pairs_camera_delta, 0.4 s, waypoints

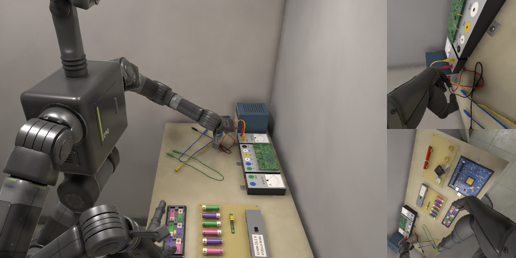R -64 236 732, 33 -22 92, 16 97 17, 96, tips 15 -12 123, 21 106 124, 4 106 125, -13 107 122, -28 104 102. L 131 15 1431, -19 24 95, -97 9 -21, 9, tips 17 -30 106, 18 -64 108, 6 -44 74, -10 -40 66, -21 -39 59. Base. Camera 835, 1 -85 -52

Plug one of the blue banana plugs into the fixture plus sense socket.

R: position x=+0 y=+0 z=+0 rotation rx=-0.1 ry=+0.0 rz=+0.0 | L: position x=-18 y=-2 z=+14 rotation rx=-11.1 ry=-19.8 rz=-17.6 grip=+1 thumb thumb_x=+0 thumb_y=+0 thumb_z=+0 index index_x=+0 index_y=+0 index_z=+0 middle middle_x=+0 middle_y=+0 middle_z=+0 ring ring_x=+0 ring_y=+0 ring_z=+0 little little_x=+0 little_y=-1 little_z=-1 | base forward=+0 left=+0 turn_left=+0.0
